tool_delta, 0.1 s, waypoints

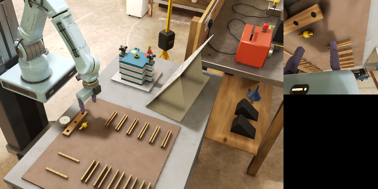R -186 856 913, 5 100 -4, 53 1 85, 67. Base. Camera 962, 3 66 75, 100 -4 0

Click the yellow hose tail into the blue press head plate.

R494447530499506501500 B500500500
